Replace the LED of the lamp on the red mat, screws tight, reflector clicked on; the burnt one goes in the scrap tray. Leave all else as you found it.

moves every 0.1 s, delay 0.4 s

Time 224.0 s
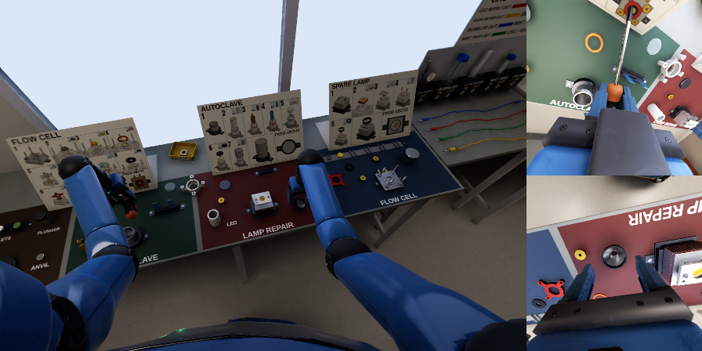C555 R536708373500600500403500476073e547637295 L381693362515598512587481546027e420638291

L472519475499509507500
L482530485499506505500
L492536493
R500500500 L498537499
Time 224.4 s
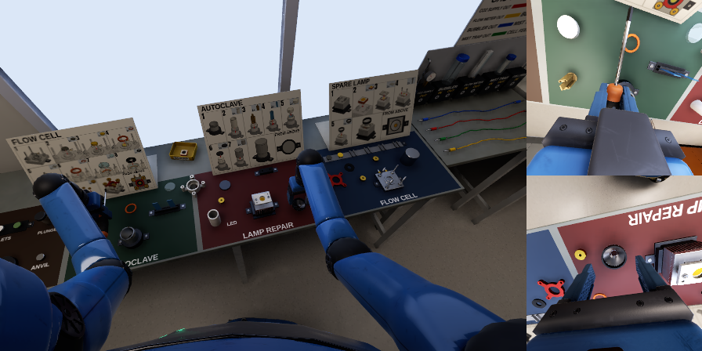C555 R536708373500600500403500476073e547637295 L363696347503599510596494528027e417640284

L501536501
L501533500
L501524500
L500515500501500500512
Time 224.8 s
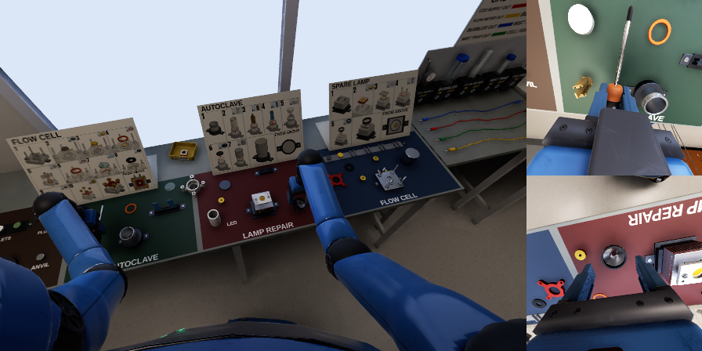C555 R536708373500600500403500476073e547637295 L356710341498600509598500520027e415640282

L501507500
hold
hold
hold
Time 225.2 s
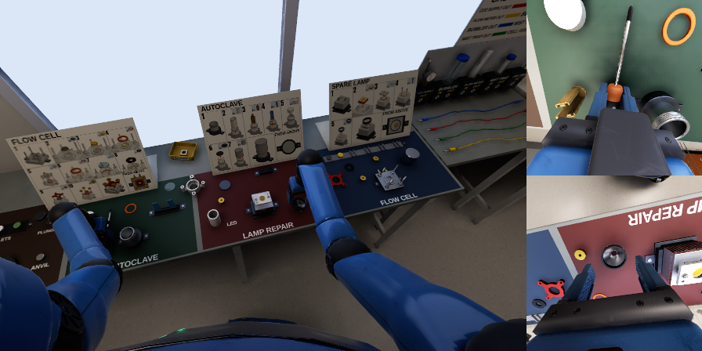C555 R536708373500600500403500476073e547637294 L356723341498600509598500521027e413638284

hold
hold
hold
R500507500 L500491500
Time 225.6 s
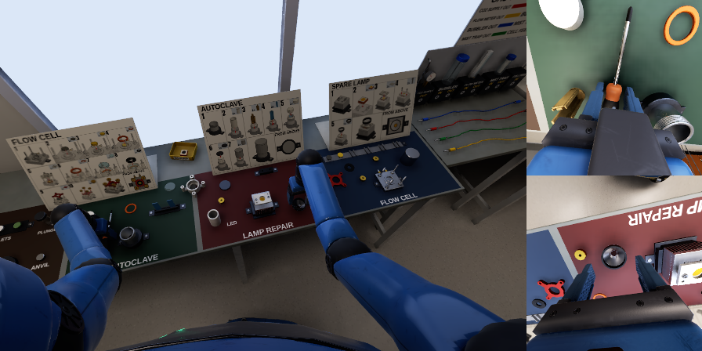C555 R536708373500600500403500476073e547637295 L356724342498600510598500520039e412638284

R500515500 L500481500
R500519500 L500468500
R501521500 L500458500
R501520500 L500454499
R500516500500500501460 L500456500
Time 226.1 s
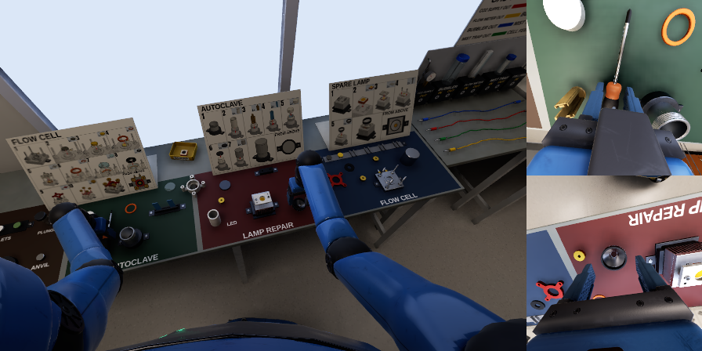C555 R536710373500600500403500476073e547637295 L356721342498599510598500521039e413639284

R500508500500500501460 L500466500
R500502500501500500460 L500478500
L500489500
R500499499500500500460 L500496500
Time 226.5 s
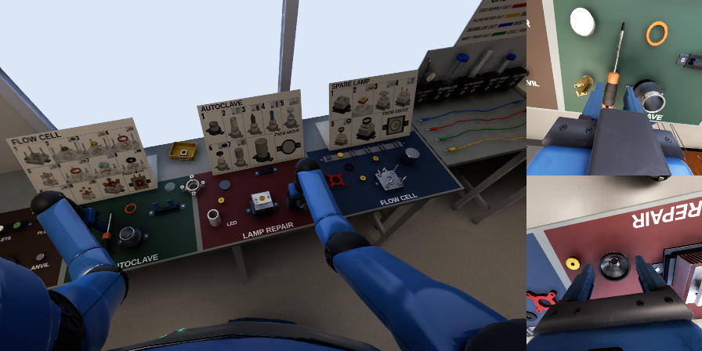C555 R536719373500600500403500476073e547635298 L356703342498599510598500521039e416641281

R500499500500500500460
R500500500500500500490
R500500500500500500490
R500500500500500500490
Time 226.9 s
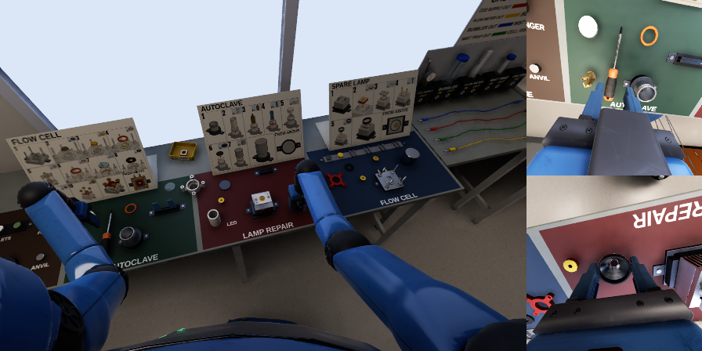C555 R536720373500600500403500476054e547634298 L356695342498599510598500521039e416641281

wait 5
R500491499
R500481499
R500470500
R499461500
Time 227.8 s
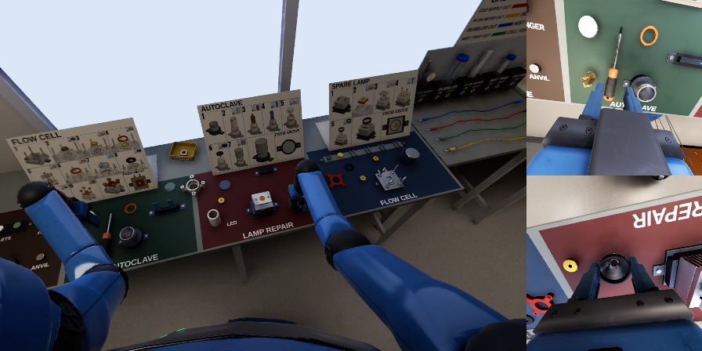C555 R536720373500600500403500476053e547634298 L356695342498600510598500521039e416641281

R494455500
R486457500
R471470500
R458485500
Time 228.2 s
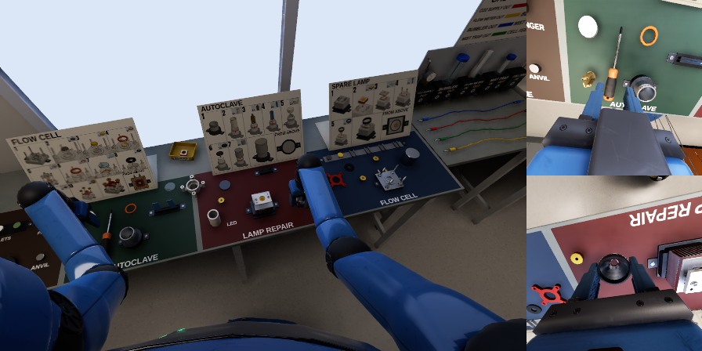C555 R536710373500600501403500476053e547636295 L356695342498600510598500521039e416641281

R451494499
R450497500
R453499500
R458501500
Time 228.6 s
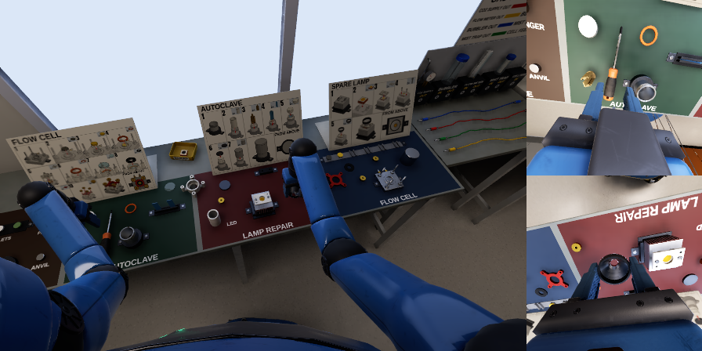C555 R526695373500600501403500476053e544637294 L356695342498600510598500521039e415641281

R472506499
R486510499
R496507500
hold
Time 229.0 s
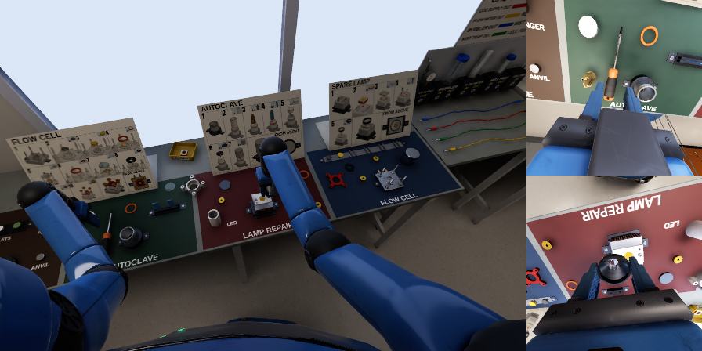C555 R505694373500600500403500476053e535632298 L356695342498600510598500521039e416641281

hold
R500500499
hold
hold
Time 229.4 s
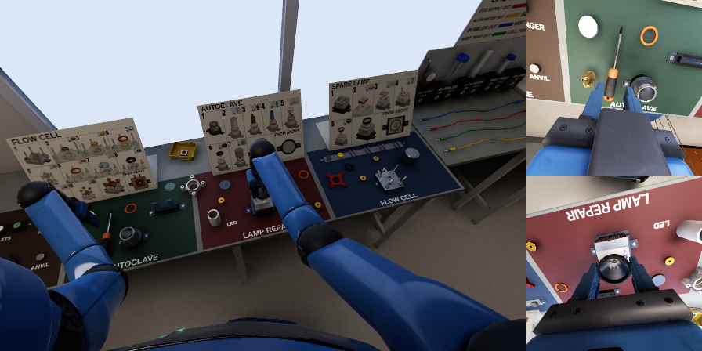C555 R499697373500600500403500476053e531630300 L356695342498600510598500521039e416641281

hold
R499500500
hold
R500499500
hold
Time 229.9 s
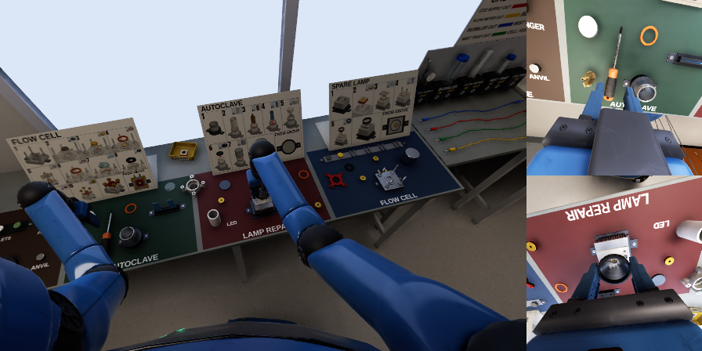C555 R499697373500600500403500476053e531630300 L356695342498600510598500521039e416641281

hold
R501503499
R502506499
R502507499
R501506499
R500505500
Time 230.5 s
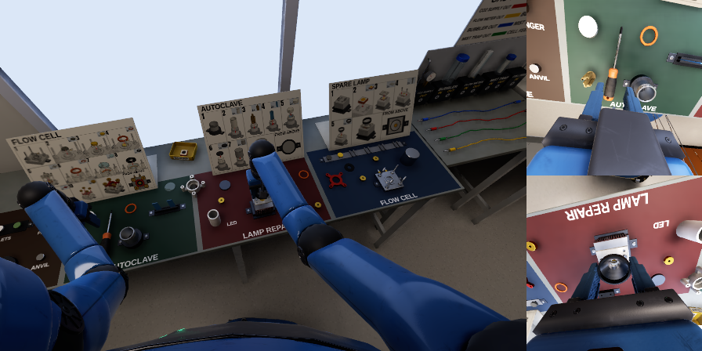C555 R499697373500600500403500476053e531630300 L356695342498600510598500521039e416641281

R500504500
hold
hold
hold
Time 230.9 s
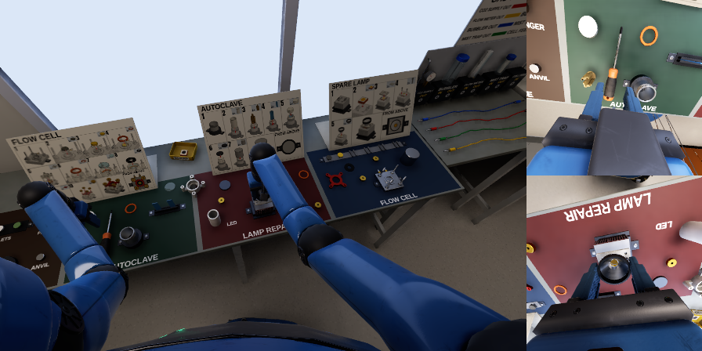C555 R500700372500600500403500476053e531630300 L356695342498600510598500521039e416641281

hold
hold
R501500499
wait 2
R501503499
R501506499
R501508499
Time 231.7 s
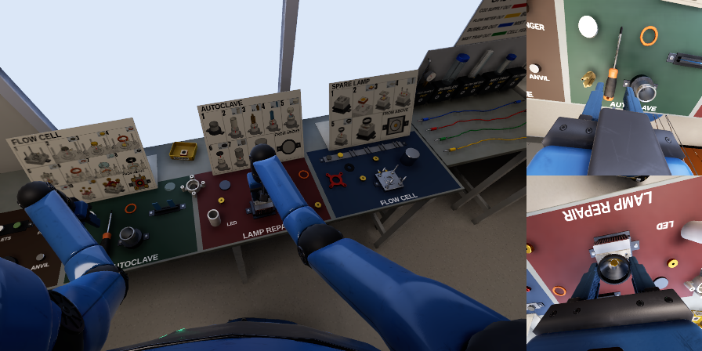C555 R500701373500600501403500476053e531630300 L356695342498600510598500521039e416641281

R501511499
R501512499
hold
hold
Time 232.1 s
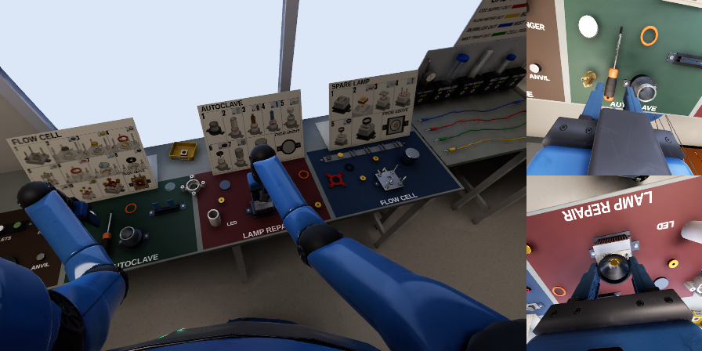C555 R500702373500600501403500476053e531630300 L356695342498599510598500521039e416641282

R502507498
R502504498
R502500498
R502497498
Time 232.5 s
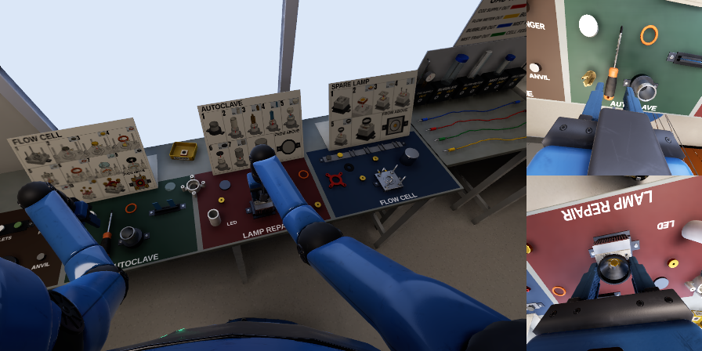C555 R500702374500600501403500476053e531629302 L356695342498599510598500521039e416641282

hold
R501496499
hold
hold
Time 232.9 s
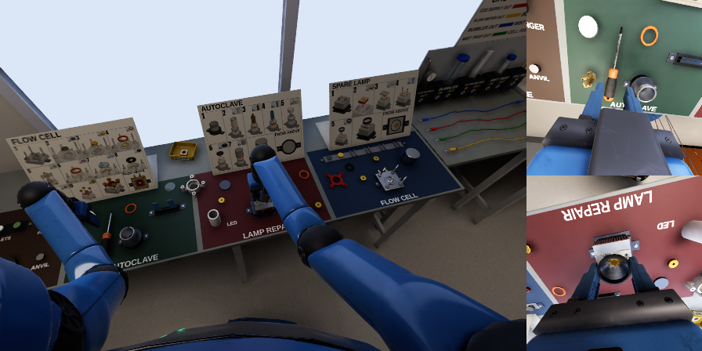C555 R500702372500600501403500476053e532630299 L356695341498600510598500521039e416641281

R502498499
R502499499499500500517
hold
hold
hold
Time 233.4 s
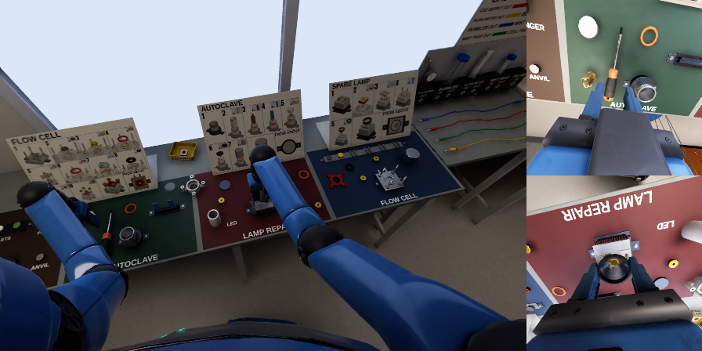C555 R500702372500600501403500476053e531630299 L356695341498600510598500521039e416641281

hold
hold
R499500500
R499500500
